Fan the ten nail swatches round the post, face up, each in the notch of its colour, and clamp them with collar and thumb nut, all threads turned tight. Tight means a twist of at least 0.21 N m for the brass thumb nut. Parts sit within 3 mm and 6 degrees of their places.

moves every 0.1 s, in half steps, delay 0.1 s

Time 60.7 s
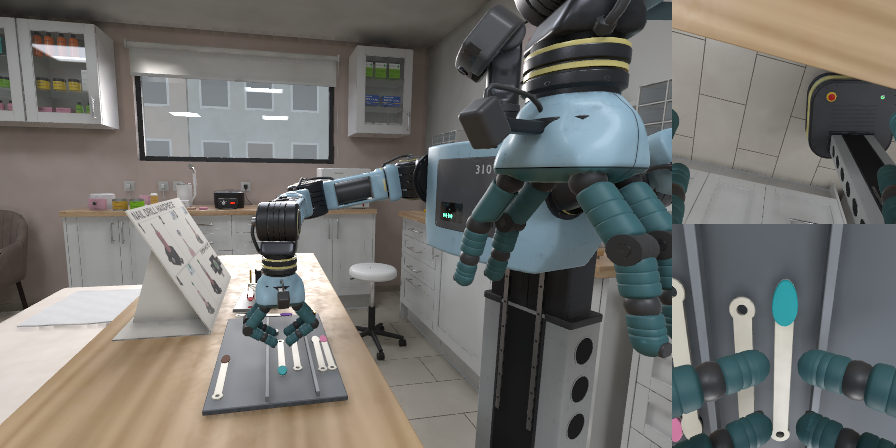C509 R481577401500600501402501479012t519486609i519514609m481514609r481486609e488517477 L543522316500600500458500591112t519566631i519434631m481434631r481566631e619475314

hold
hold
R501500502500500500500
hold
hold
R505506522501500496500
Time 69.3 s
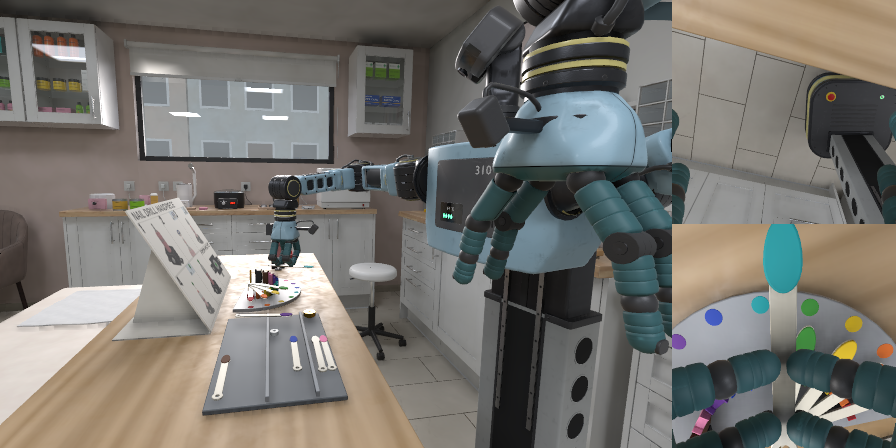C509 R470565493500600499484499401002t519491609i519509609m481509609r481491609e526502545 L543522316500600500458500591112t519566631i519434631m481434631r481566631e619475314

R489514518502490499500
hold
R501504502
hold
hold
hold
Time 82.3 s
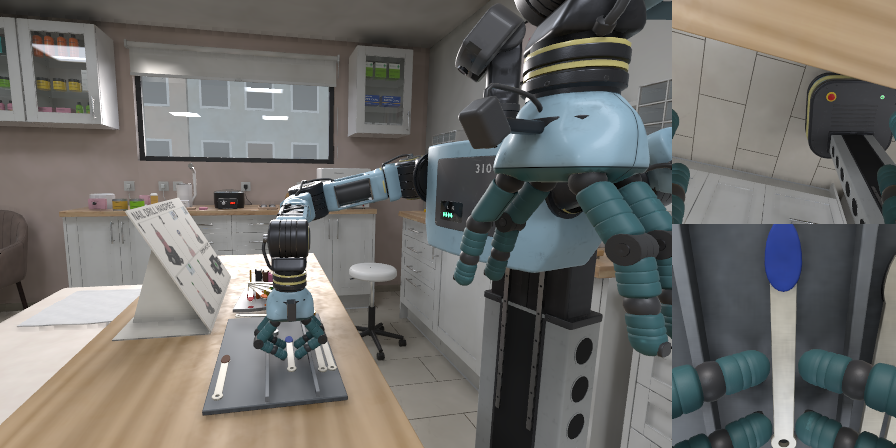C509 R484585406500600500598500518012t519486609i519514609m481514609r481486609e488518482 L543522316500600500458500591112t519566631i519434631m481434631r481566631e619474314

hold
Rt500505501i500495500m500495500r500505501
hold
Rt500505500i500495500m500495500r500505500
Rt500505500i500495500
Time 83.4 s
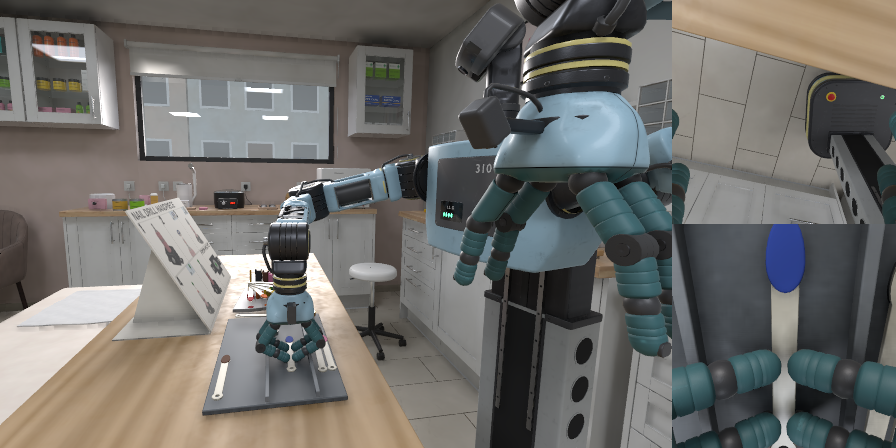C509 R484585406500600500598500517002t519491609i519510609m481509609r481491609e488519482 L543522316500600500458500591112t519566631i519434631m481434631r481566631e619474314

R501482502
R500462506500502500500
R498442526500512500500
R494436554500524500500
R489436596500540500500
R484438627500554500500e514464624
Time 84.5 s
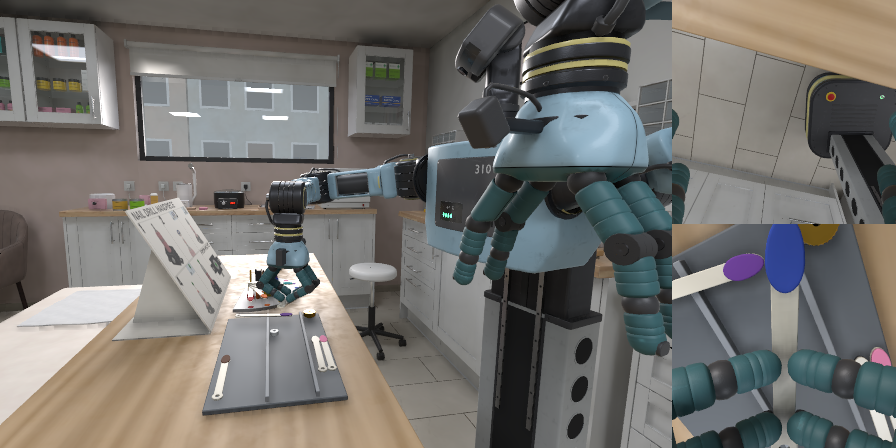C509 R480567437500600499596500472002t519491609i519510609m481509610r481491609e494510513 L543522316500600500458500591112t519566631i519434631m481434631r481566631e619475314

R481486672502576499500
R480492672502576499500
R480496674504576499500
R480500672502576499500
R480502668502574499500
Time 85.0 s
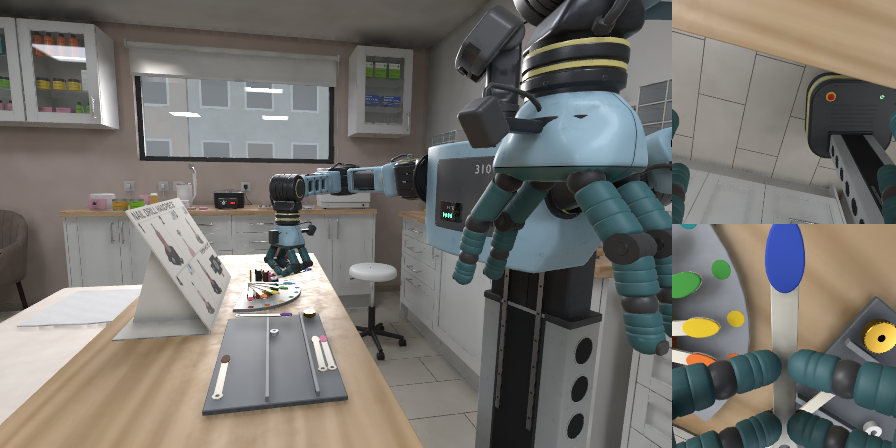C509 R475565471500600499570499428002t519491609i519510609m481509610r481491609e514505537 L543522316500600500458500591112t519566631i519434631m481434631r481566631e619475314

R482504653502566499500
R481504632502558499500t500503499m500494496
R479508597502548499500
R474510563502536499500
R479512532502522499500
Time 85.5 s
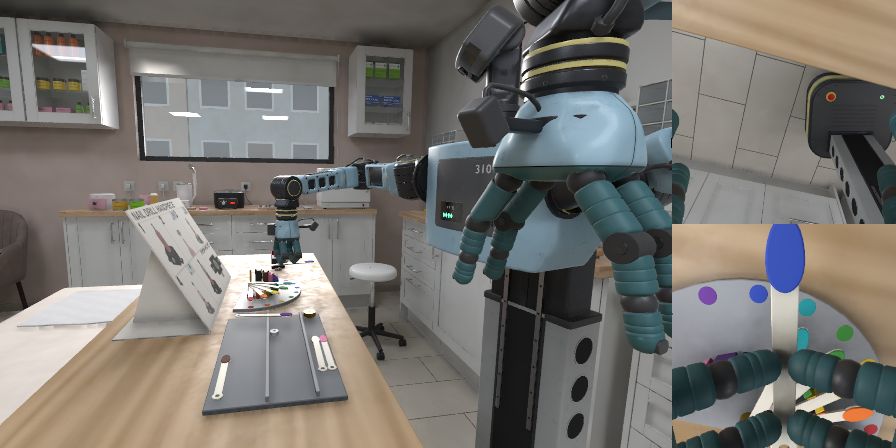C509 R470566499500600499532499405002t519491609i519510609m481509610r481491609e530501547 L543522316500600500458500591112t519566631i519434631m481434631r481566631e619474314

R488514514
hold
R501504502501502502500
hold
hold
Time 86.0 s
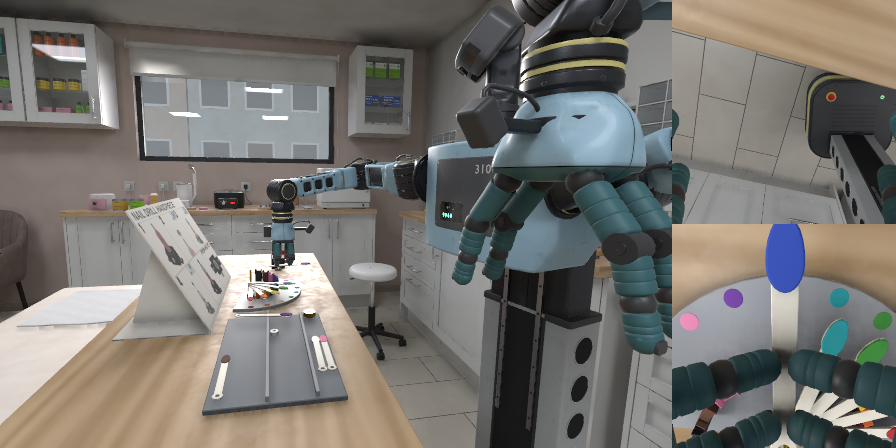C509 R468568503500600500523500403002t519491609i519510609m481509609r481491609e530501546 L543522316500600500458500591112t519566631i519434631m481434631r481566631e619474314

R502500499
hold
hold
hold
R504498499
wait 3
R484500495
R463500491
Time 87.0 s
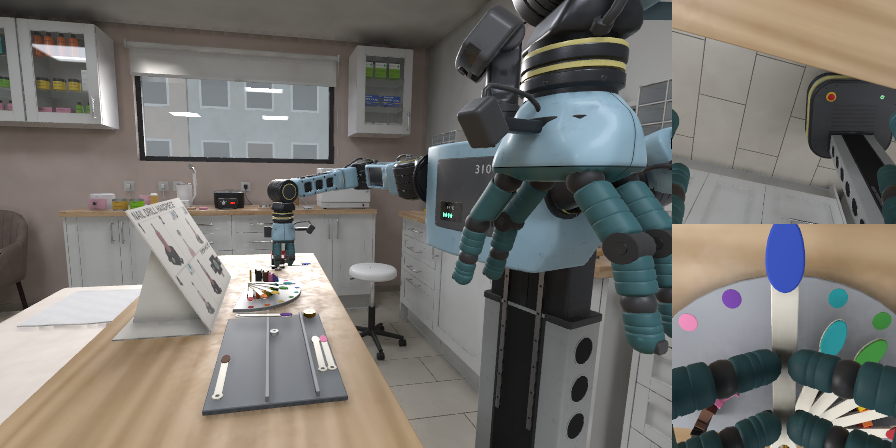C509 R468568503500600500523500403002t519491609i519510609m481509609r481491609e529501546 L543522316500600500458500591112t519566631i519434631m481434631r481566631e619474314

R447502485500498500500
R441502485
R450502487
R465502490
R481502493
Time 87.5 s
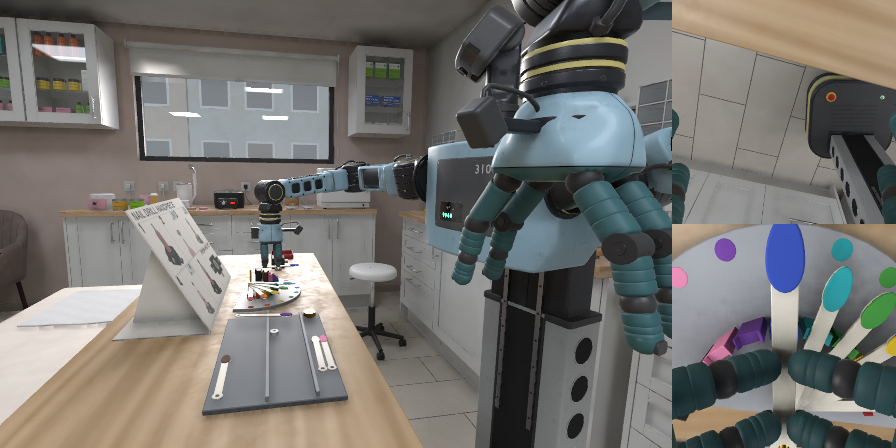C509 R458568501501600500523499403002t519491609i519510609m481509609r481491609e522503543 L543522316500600500458500591112t519566631i519434631m481434631r481566631e619474314

R493504498
R497506499
R500506500
hold
R502502499t500503498i500496498r500505496
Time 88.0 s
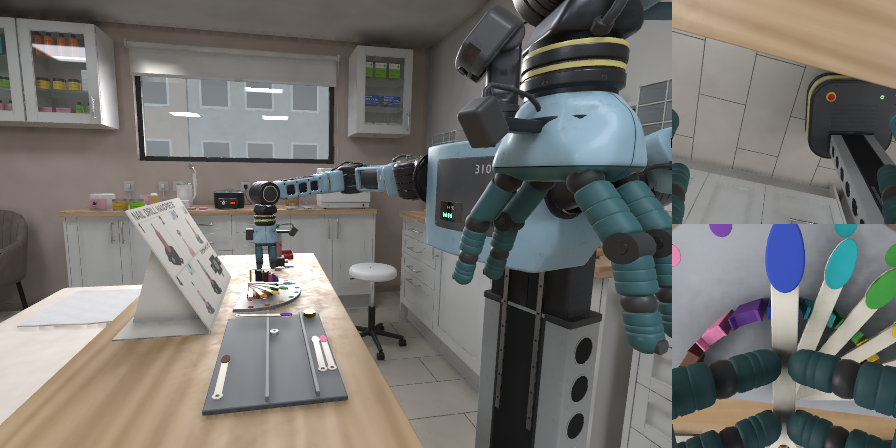C509 R456570500500600500523500403002t519491609i519510609m481509609r481491609e519504541 L543522316500600500458500591112t519566631i519434631m481434631r481566631e619474314

hold
hold
hold
R503506501
R503512501
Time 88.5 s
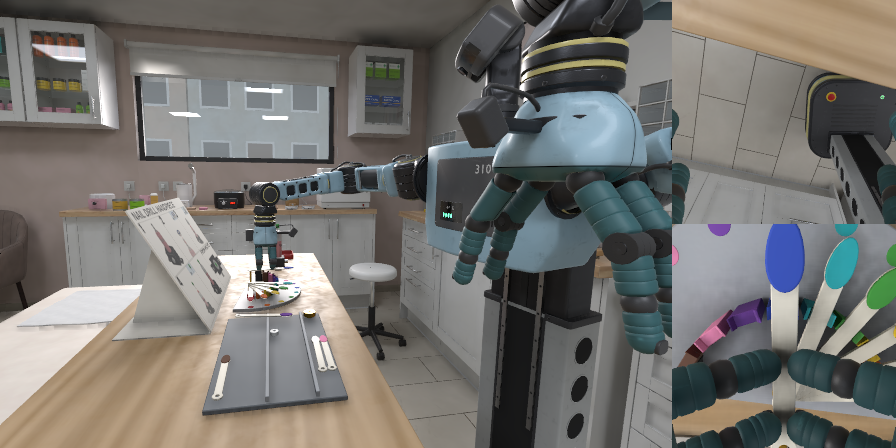C509 R456570500500600500523500403002t519491609i519510609m481509609r481491609e519504541 L543522316500600500458500591112t519566631i519434631m481434631r481566631e619474314

R503516501
R503516501
hold
hold
hold
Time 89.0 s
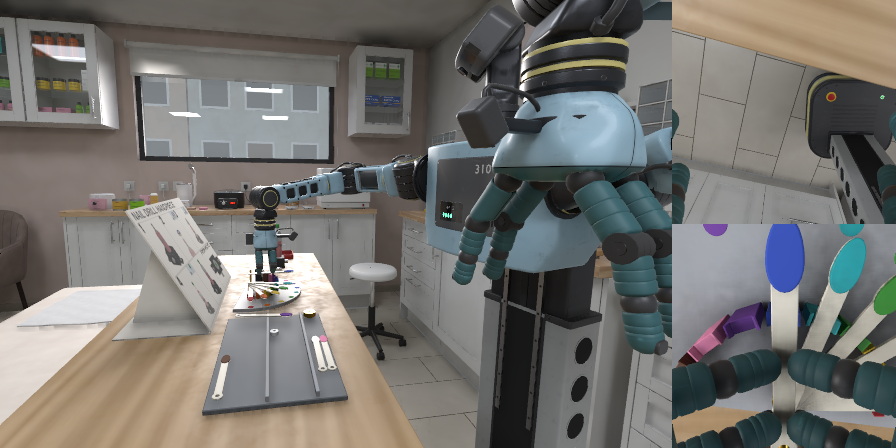C509 R456573500500600500523500403002t519491609i519510609m481509610r481491609e519504541 L543522316500600500458500591112t519566631i519434631m481434631r481566631e619474314

hold
R502512499
R502522499
R502528499
R503526501t500502498i500497498m500496496r500504497
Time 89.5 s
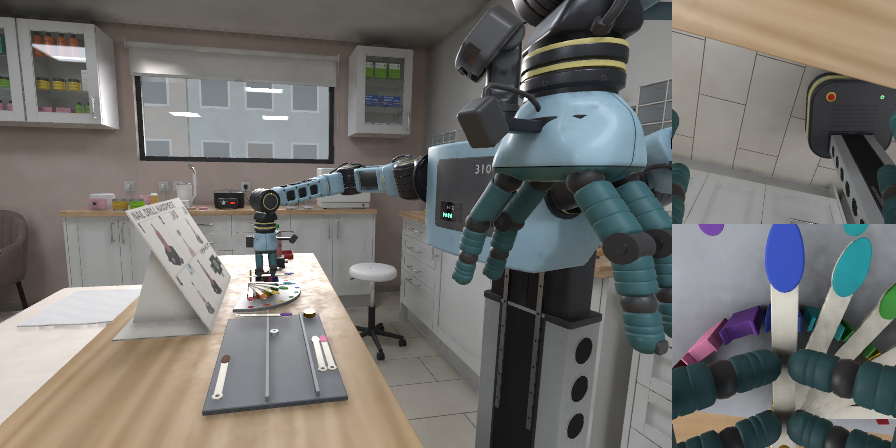C509 R456575500500600500523500403002t519491609i519510609m481509610r481491609e519505541 L543522316500600500458500591112t519566631i519434631m481434631r481566631e619474314

Rt500501499i500499499m500498499r500501499
R502508499t500499500i500501500m500501500r500499500
R502502499t500496500i500504500m500503500r500496500
Rt500495500i500505500m500505500r500495500
hold
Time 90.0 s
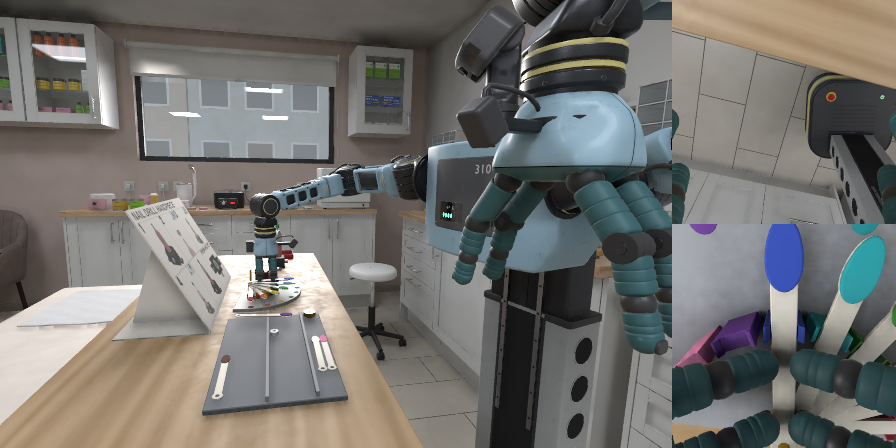C509 R456578500500600500523500403006t519489609i519511609m481511609r481489609e518505541 L543522316500600500458500591112t519566631i519434631m481434631r481566631e619474314

Ri500502500
hold
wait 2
R502472499
R503446497
R507422483
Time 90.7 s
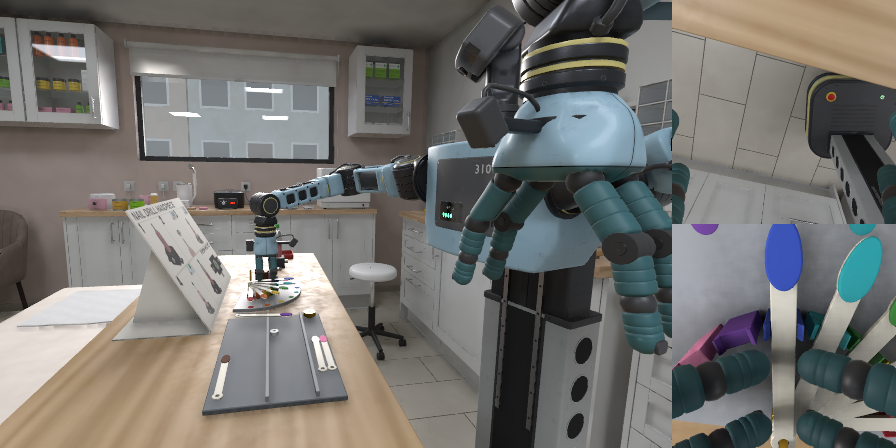C509 R456576500500600500523500403012t519486609i519514609m481514610r481486609e519505541 L543522316500600500458500591112t519566631i519434631m481434631r481566631e619474314

R514418460500504500500
R527438420500508500500
R538466383500512500500
R547494359500512500500e444508463
R551512351500512500500e436510451
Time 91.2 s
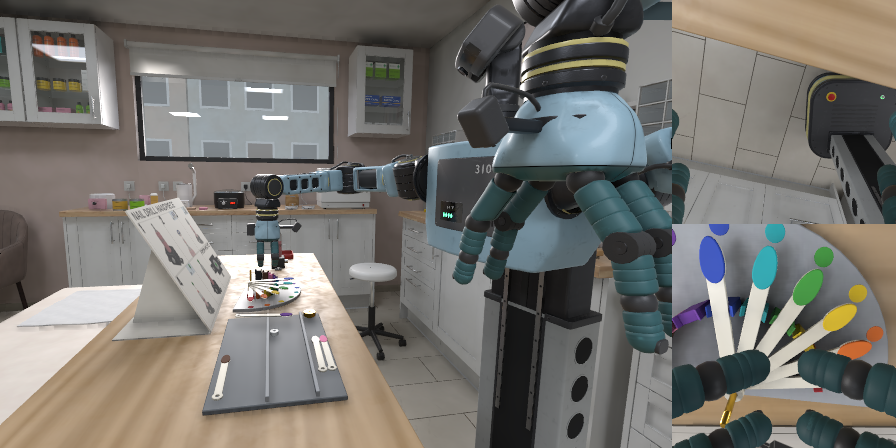C509 R460564487499600500519500402012t519486609i519514609m481514610r481486609e517504540 L543522316500600500458500591112t519566631i519434631m481434631r481566631e619474314

R551530351499514498500
R549544358499514498500
R545548372499514498500
R540546389498512501500
R531538414498508501500
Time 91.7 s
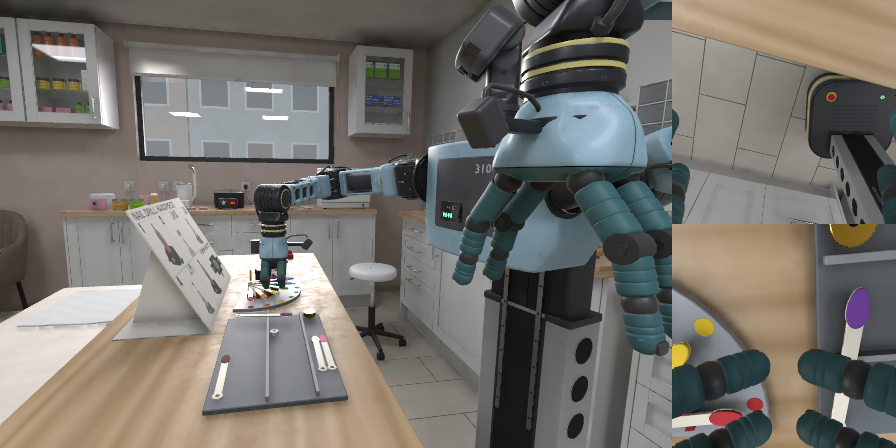C509 R469571458500600501510501400012t519486609i519514609m481514610r481486609e504508528 L543522316500600500458500591112t519566631i519434631m481434631r481566631e619474314

R524528438498506501500
R516516464
hold
hold
hold
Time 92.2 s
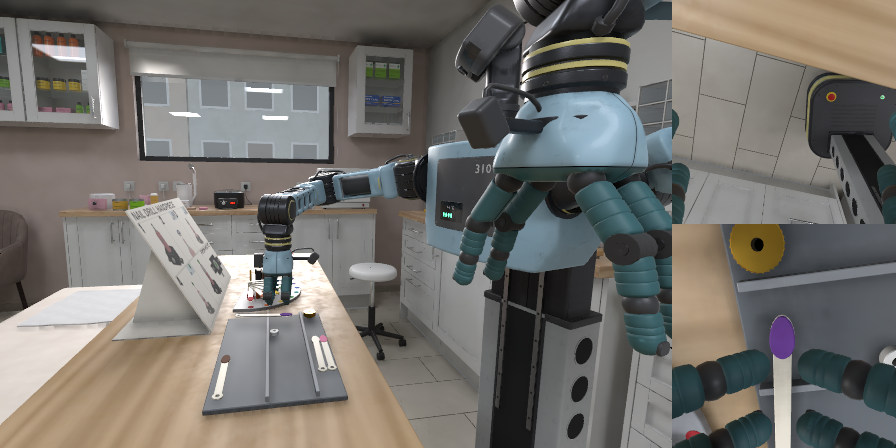C509 R473576448500600501506501400012t519486609i519514609m481514610r481486609e498511520 L543522316500600500458500591112t519566631i519434631m481434631r481566631e619474314

R500500500
hold
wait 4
R501500504
hold
hold
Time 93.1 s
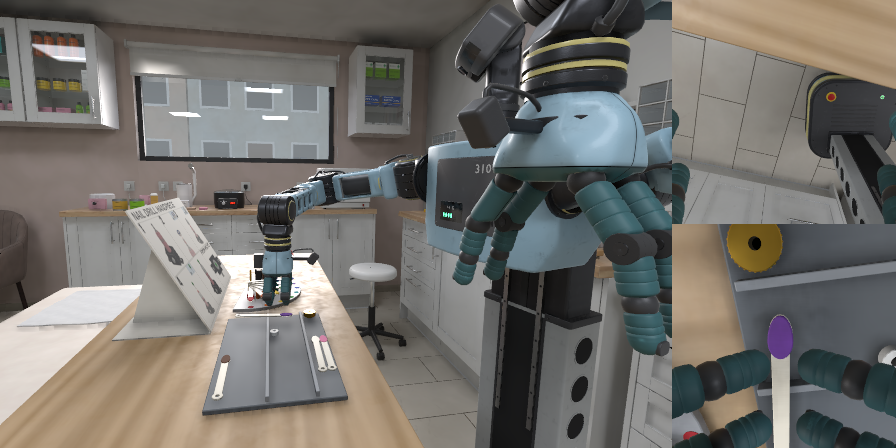C509 R473576448500600500506500400012t519486609i519514609m481514610r481486609e498512520 L543522316500600500458500591112t519566631i519434631m481434631r481566631e619474314

hold
R484506501
R466514500
R452522501
R446524501
R452524501
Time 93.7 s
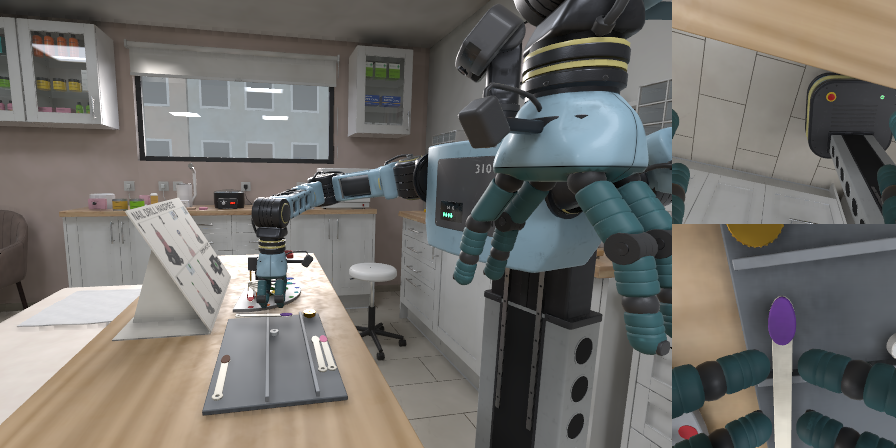C509 R467578448500600500506500400012t519486609i519514609m481514610r481486609e497513517 L543522316500600500458500591112t519566631i519434631m481434631r481566631e619474314

R463522501e490502482
R477520501
R488518502
hold
hold
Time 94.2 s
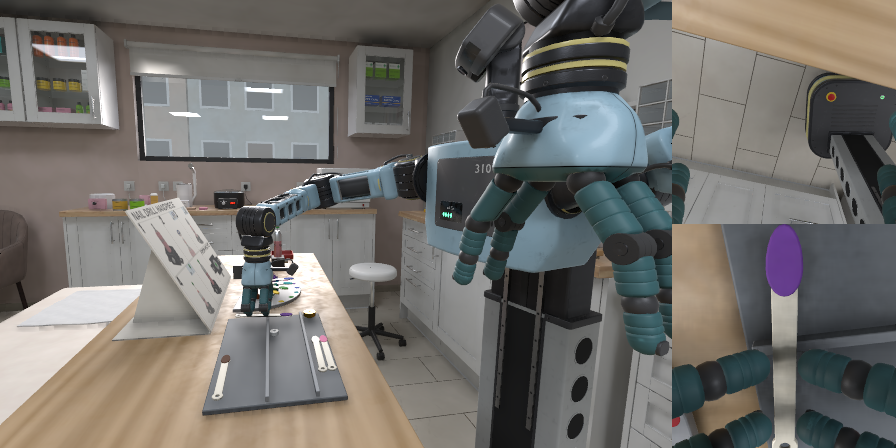C509 R461583448500600500506500400012t519486609i519514609m481514610r481486609e495513515 L543522316500600500458500591112t519566631i519434631m481434631r481566631e619474314

hold
Rt500505500i500495500m500495500r500505500
hold
Rt500505500i500495500m500495500r500505500
Rt500505500i500495500m500495500r500505500
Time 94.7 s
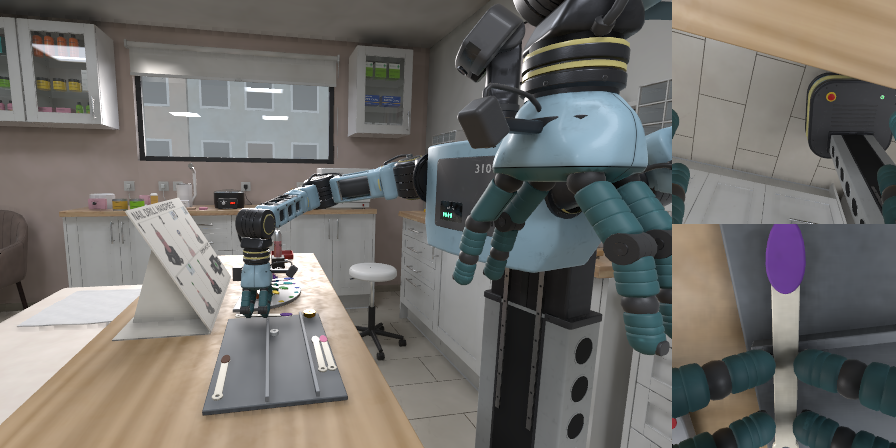C509 R461583448500600500506500400005t519490609i519511609m481511610r481489609e495514515 L543522316500600500458500591112t519566631i519434631m481434631r481566631e619474314

Rt500500499i500500499m500495500r500505500
Rt500501499i500499499m500499499r500501499
Rt500502498i500496497m500498498r500502498
Rt500503498i500495497m500497496r500503497
hold
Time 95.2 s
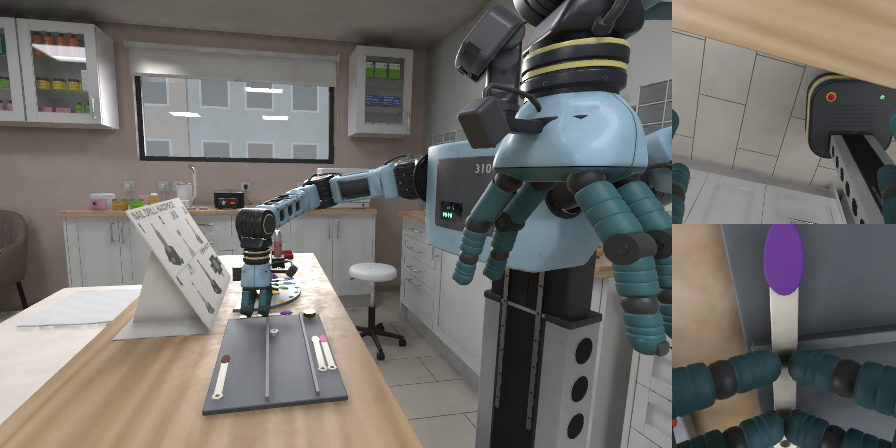C509 R461583448500600500506500400002t519491609i519510609m481507609r481493609e495513515 L543522316500600500458500591112t519566631i519434631m481434631r481566631e619474314

hold
R503482501
R501464504
R504446518500498500500
R506438538500492500500
R511434574500486500500
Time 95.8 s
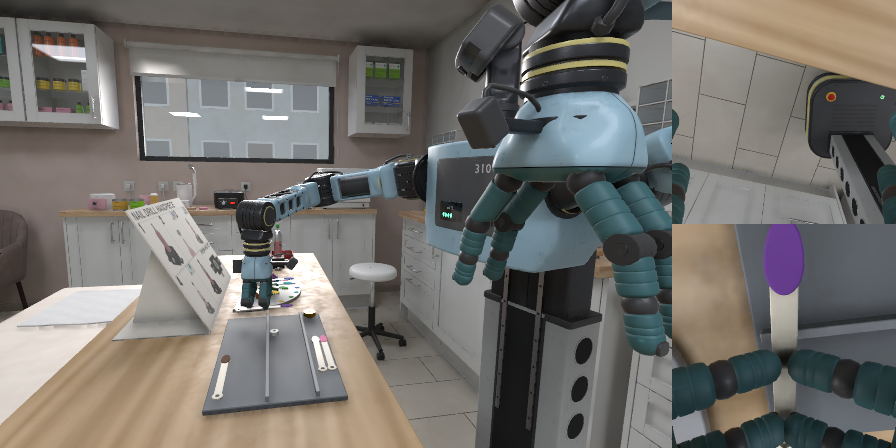C509 R461578449500600500507500400002t519491609i519510609m481506608r481494608e496512516 L543522316500600500458500591112t519566631i519434631m481434631r481566631e619474314

R513434605500478500500
R515442632500474500500
R517452646499470498500
R520468653501468497500
R520480655502468499500
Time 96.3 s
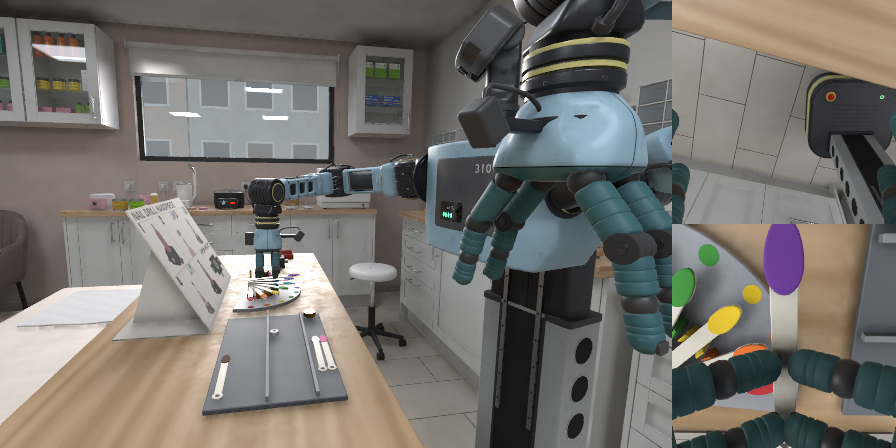C509 R463566472499600499523499403002t519491609i519510609m481506608r481494608e507506532 L543522316500600500458500591112t519566631i519434631m481434631r481566631e619474314

R520492655502468499500
R521498651502468499500
R519502637502470499500
R514504617502474499500e567490531
R502508584502480499500
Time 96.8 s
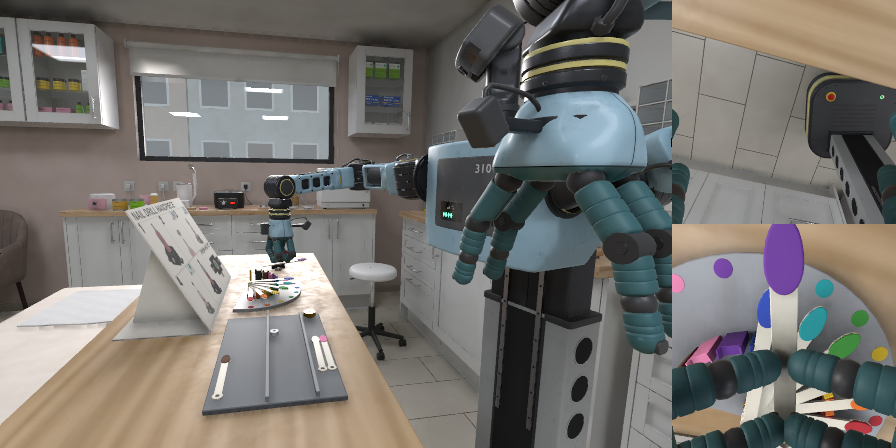C509 R466565501500600499543499410002t519491609i519510609m481506608r481494608e527501545 L543522316500600500458500591112t519566631i519434631m481434631r481566631e619474314

R491510551502484499500
R489514525
R493512511
R499510504500498500500
R503504501
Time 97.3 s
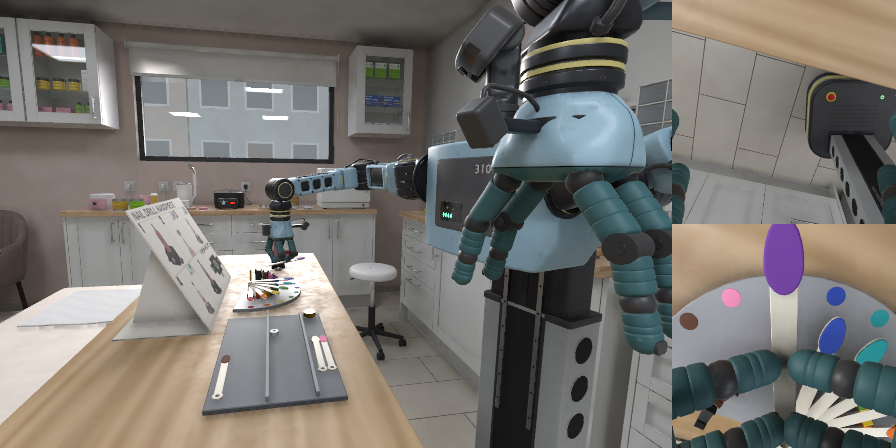C509 R465567510500600500551500414002t519491609i519510609m481506608r481494608e531501547 L543522316500600500458500591112t519566631i519434631m481434631r481566631e619474314

hold
hold
hold
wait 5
R488496489499500503500
R473494481497500505500
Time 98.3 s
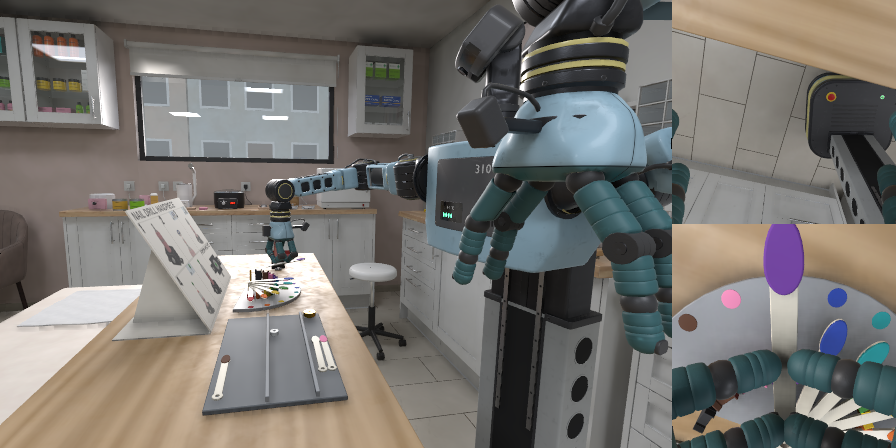C509 R465568510500600500551500414002t519491609i519510609m481506608r481494608e531501547 L543522316500600500458500591112t519566631i519434631m481434631r481566631e619474314

R460496473497500509500
R452498469495500510500
R455502472
R465506477
R479508486
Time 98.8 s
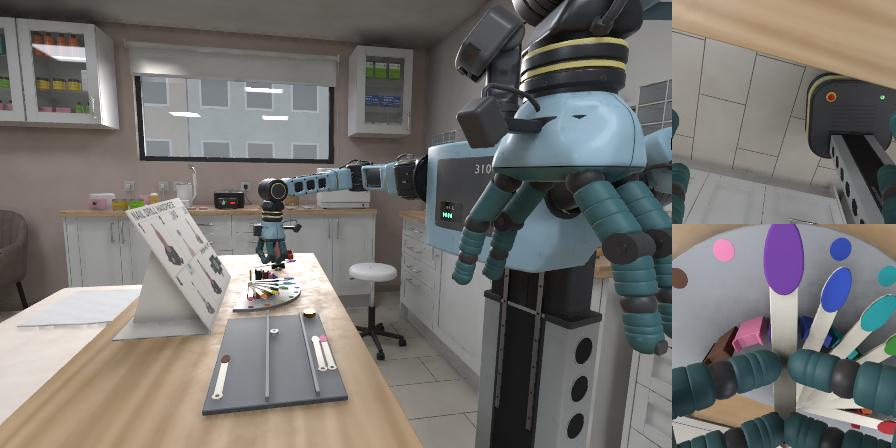C509 R457568504496600497551500414002t519491609i519510609m481506608r481494608e524503544 L543522316500600500458500591112t519566631i519434631m481434631r481566631e619474314

R491508492
R497506499
R502506499501500502500
hold
hold
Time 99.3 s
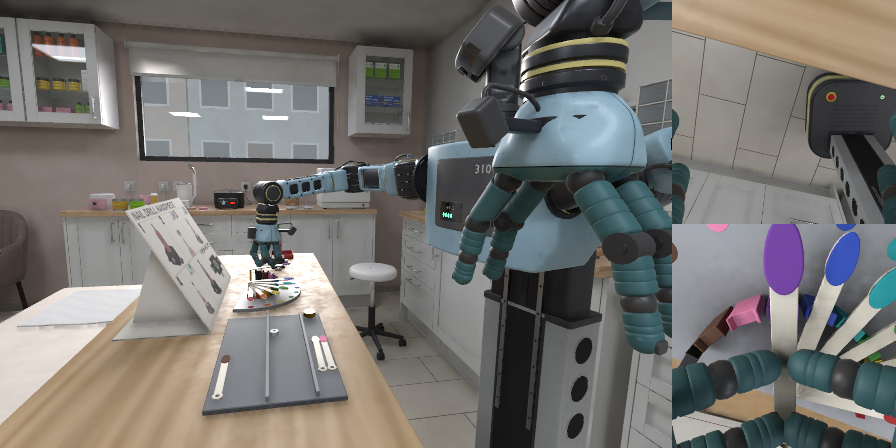C509 R454569503495600497551500414002t519491609i519510609m481506608r481494608e523503543 L543522316500600500458500591112t519566631i519434631m481434631r481566631e619474314

hold
hold
R501506502
R501512502
R501516502
R503516501
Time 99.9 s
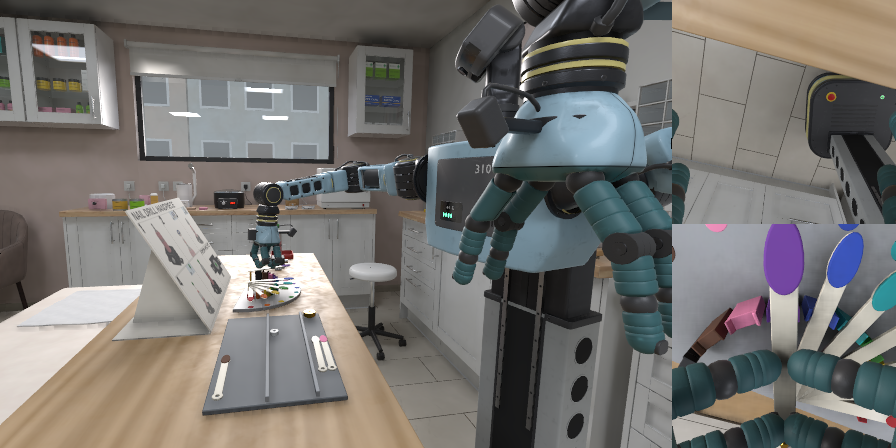C509 R454571503495600497551500414002t519491609i519510609m481506608r481494608e523503543 L543522316500600500458500591112t519566631i519434631m481434631r481566631e619474314

hold
R502506499
R502502499
hold
hold
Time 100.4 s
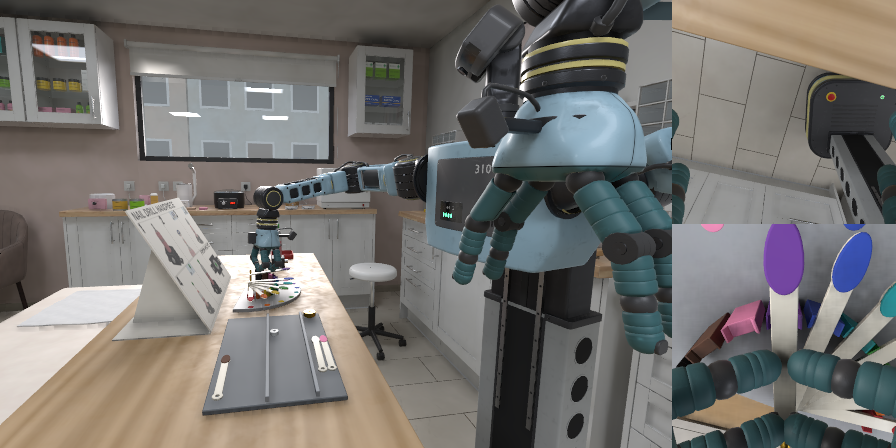C509 R454573503495600497551500414002t519491609i519510609m481506608r481494608e522503543 L543522316500600500458500591112t519566631i519434631m481434631r481566631e619474314

R502508499
R502518499
R503522501
R503520501t500503499i500496498m500498499r500502499
R502512499t500501499i500499499m500499499r500501499
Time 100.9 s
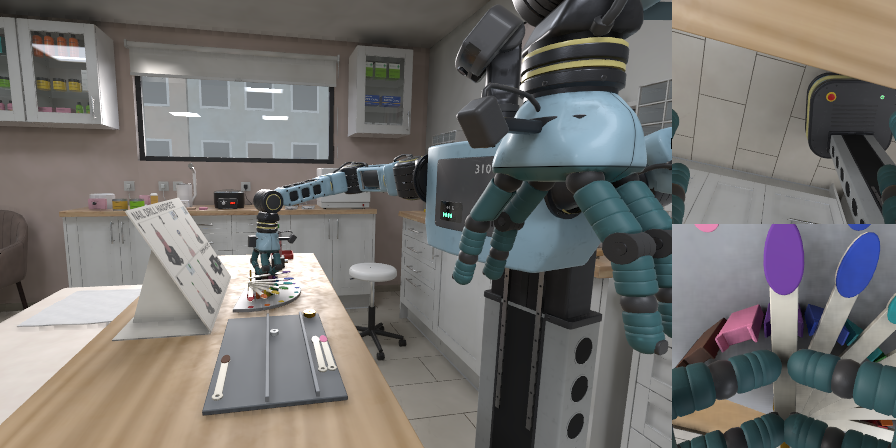C509 R454576503495600497551500414002t519491609i519510609m481506608r481494608e522504543 L543522316500600500458500591112t519566631i519434631m481434631r481566631e619474314

R502506499t500499500i500501500m500501500r500499500
Rt500496500i500503500m500503500r500497500
Rt500494500i500505500m500505500r500495500
Rt500496500i500504500m500506500r500494500
Rm500505501r500495501
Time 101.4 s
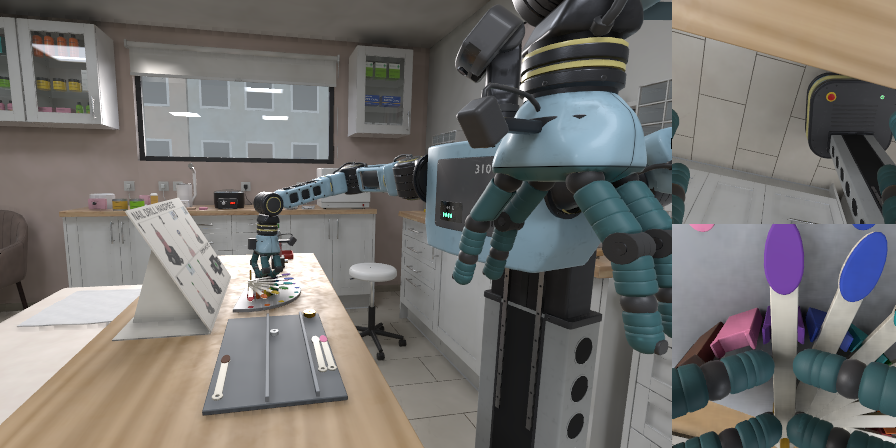C509 R454577503495600497551500414010t519487609i519513609m481510608r481490608e522504543 L543522316500600500458500591112t519566631i519434631m481434631r481566631e619474314

hold
hold
hold
R502472499
R503446497500498500500
R514428479499490498500
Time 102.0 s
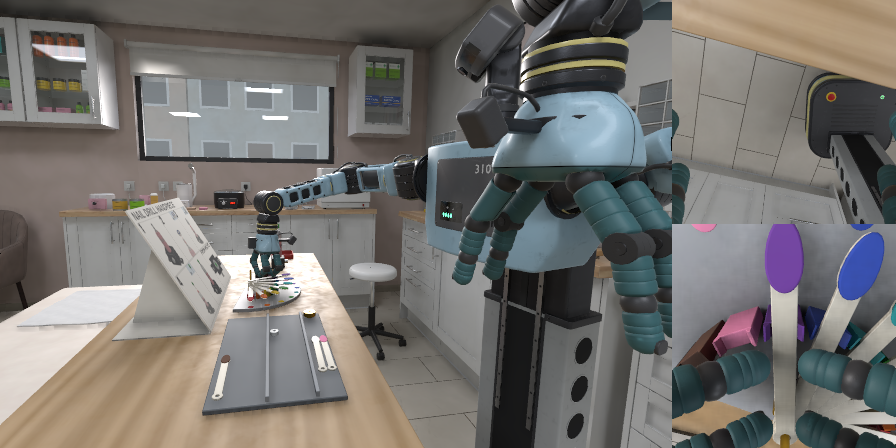C509 R454575503495600497551500414012t519486609i519514609m481514609r481486609e522504543 L543522316500600500458500591112t519566631i519434631m481434631r481566631e619474314

R527426454501480497500
R545446416503466495500
R560468384504454494500
R572486364506446494500
R578496355506442494500
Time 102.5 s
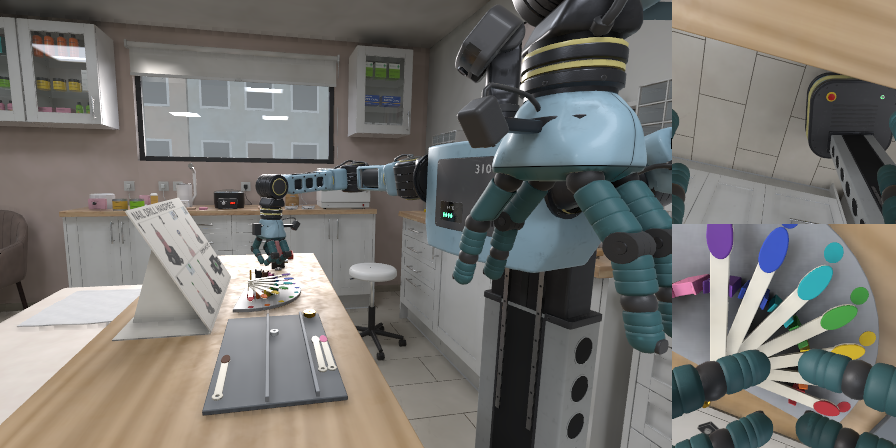C509 R461564490497600498567500426012t519486609i519514609m481514609r481486609e521503542 L543522316500600500458500591112t519566631i519434631m481434631r481566631e619474314

R580498355504440494500e432512452
R580502355501440497500e430512445
R580508355499440498500e427514435
R580516355499442498500e423520422
R580526357497442499500e422520407
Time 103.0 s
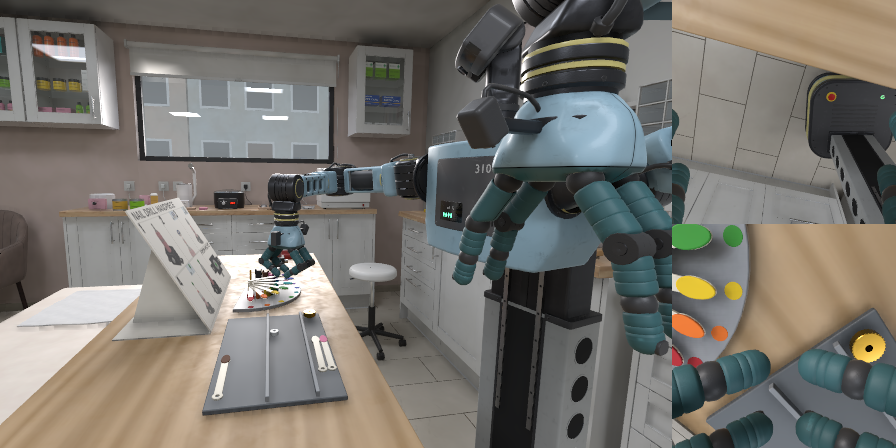C509 R478565458499600501593501462012t519486609i519514609m481514609r481486609e505507529 L543522316500600500458500591112t519566631i519434631m481434631r481566631e619474314

R580536357497440499500
R578544362497440499500
R575548367497444499500
R569546379497450499500
R561542394498456501500
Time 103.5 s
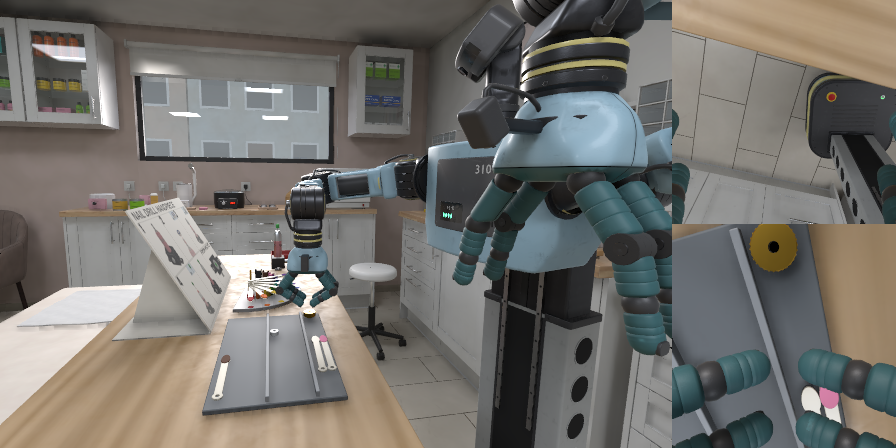C509 R492572433500600501600500497012t519486609i519514609m481514609r481486609e493511511 L543522316500600500458500591112t519566631i519434631m481434631r481566631e619474314

R547532418498466501500
R536524440498474501500
R523516465
hold
hold
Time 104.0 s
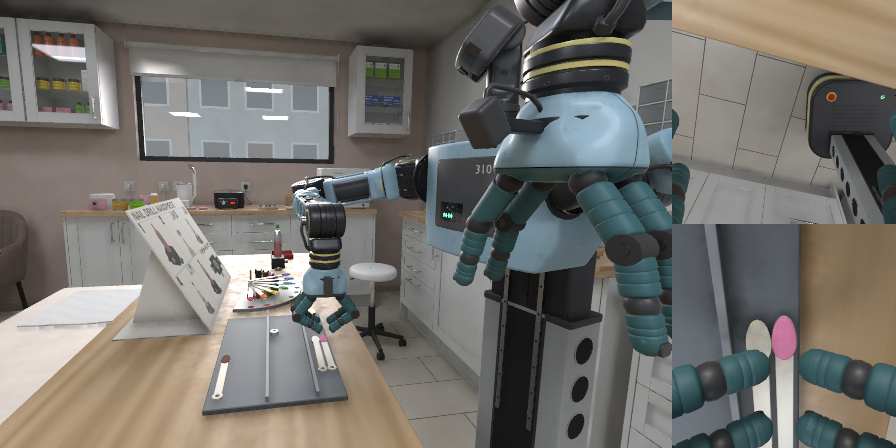C509 R500578419500600501599500517012t519486609i519514609m481514609r481486609e489516494 L543522316500600500458500591112t519566631i519434631m481434631r481566631e619474314

hold
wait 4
R499498504
hold
hold
R501500502
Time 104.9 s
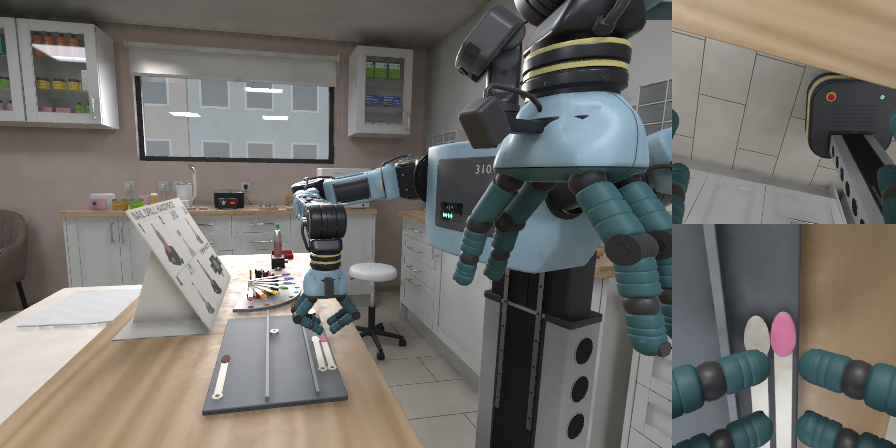C509 R500578419500600500598500518012t519486609i519514609m481514609r481486609e489516494 L543522316500600500458500591112t519566631i519434631m481434631r481566631e619475314

hold
hold
R512506484500500494500
R520514464501500489500
R527518452501500485500
R528520449501500485500
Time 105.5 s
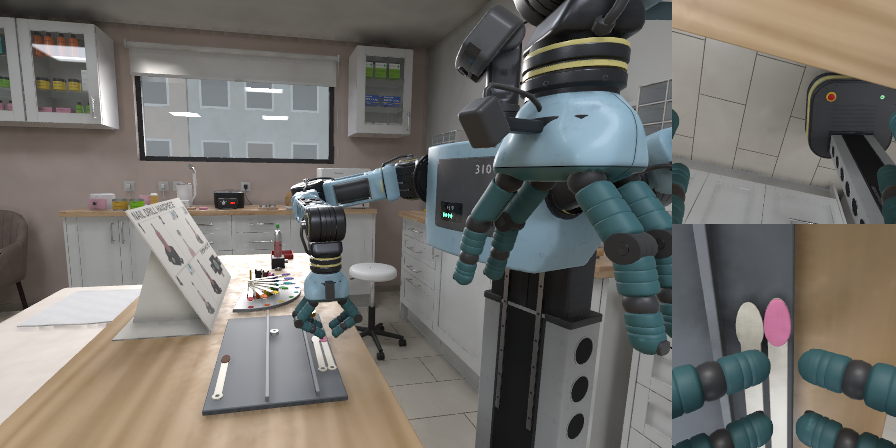C509 R502580414505600501598495518012t519486609i519514609m481514609r481486609e488518489 L543522316500600500458500591112t519566631i519434631m481434631r481566631e619474314

R523520461503502489500
R515520474
R509520489501500496500
R505518496
R503512501
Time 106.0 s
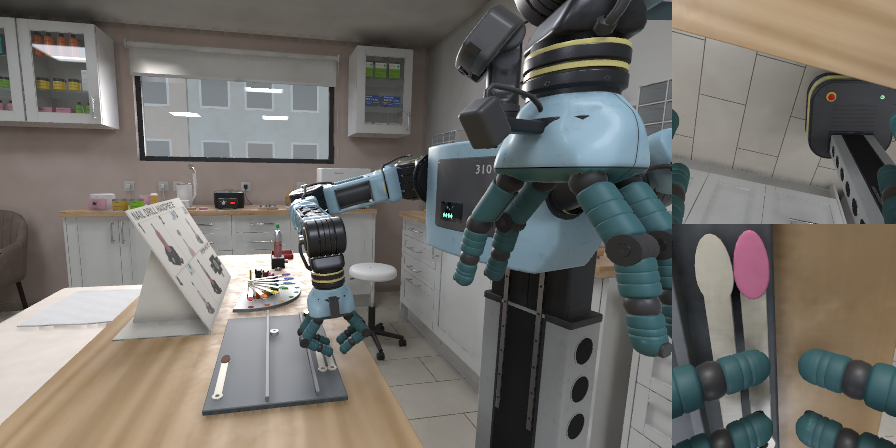C509 R505584409510599502598489517012t519486609i519514609m481514609r481486609e489521483 L543522316500600500458500591112t519566631i519434631m481434631r481566631e619475314

hold
R501502502
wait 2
R505500503e498494501
R509500503
R509500503r500499501
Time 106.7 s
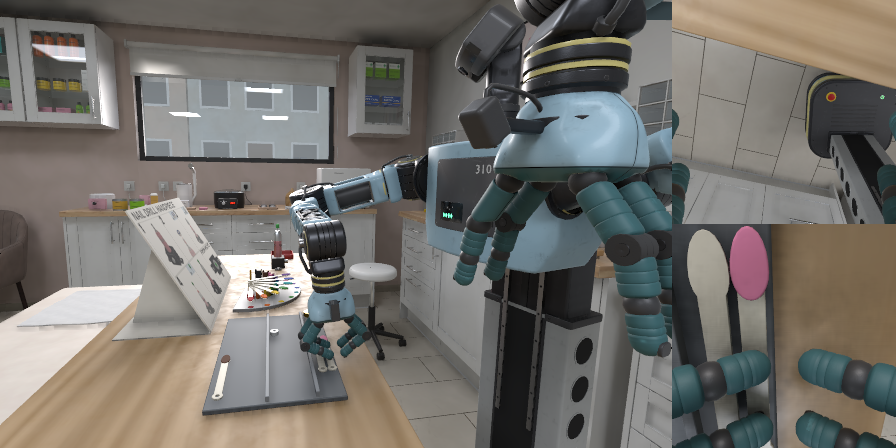C509 R505585409510599502598489517012t519486609i519514609m481514609r481486609e489521483 L543522316500600500458500591112t519566631i519434631m481434631r481566631e619475314

R508500504t500499501
hold
hold
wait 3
R500488506499500503500
R496476514
